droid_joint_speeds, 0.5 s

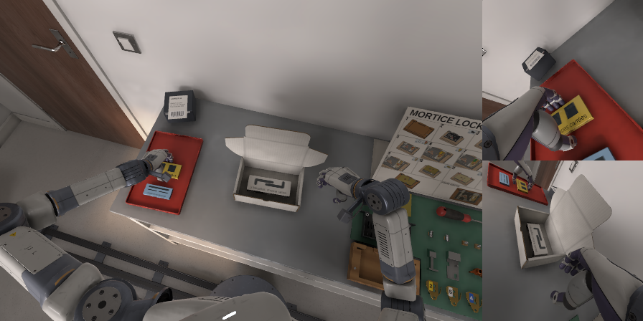R joints 19 30 -10 121 51 -93 -11, 478 -187 148, 0 0 -100, 71 71 0, 47, tips 15 16 124, 21 78 125, 4 77 125, -13 78 122, -27 80 109. L joints 66 76 -100 104 37 -32 59, 505 400 19, 0 0 -100, -100 2 0, 68, tips 15 -6 125, 21 -89 125, 4 -89 125, -13 -90 122, -28 -92 108. Torso joints 777. Base. Camera 162 -5 946, 42 12 -90, 20 -98 -4

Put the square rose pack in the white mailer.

[0.00, 0.00, 0.00, 0.00, 0.00, 0.00, 0.00, 0.51, 0.000, 0.000, 0.000, 0.000, 0.000, 0.000, 0.000, 0.000, 0.000, 0.000, 0.000, 0.000, 0.000, 0.000, 0.000, 0.00, 0.00, 0.00, 0.00, 0.00, 0.00, 0.00, 0.42, 0.000, -0.015, 0.000, 0.000, 0.019, -0.001, 0.000, 0.017, 0.000, 0.000, 0.019, 0.000, 0.001, 0.017, 0.002, 0.000, 0.000, 0.000, 0.000]
